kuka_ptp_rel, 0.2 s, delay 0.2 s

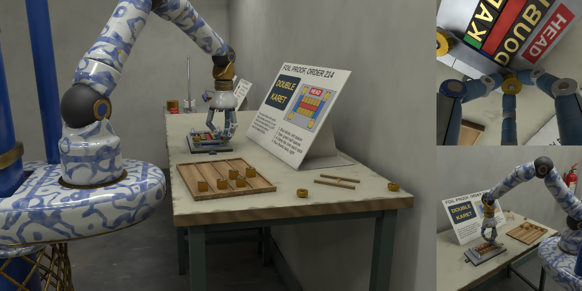R joints -49 32 -12 97 8 52 30, 426 312 48, -1 -1 -100, 100 8 -1, 22, tips 0 -17 146, 20 9 147, -15 9 146. Torso joints 506. Base. Camera 236 -938 359, 13 96 -26, 99 -14 -2

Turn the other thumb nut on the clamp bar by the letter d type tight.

PTP_REL {A1 0.11, A2 -1.31, A3 0.00, A4 -0.54, A5 -0.45, A6 1.71, A7 -0.45}
GRIP(38.7)
SET_thumb({thumb_x 0.0, thumb_y -7.4, thumb_z 0.1})
SET_index({index_x 4.6, index_y 3.0, index_z -1.0})
SET_middle({middle_x -6.9, middle_y 4.5, middle_z 0.2})
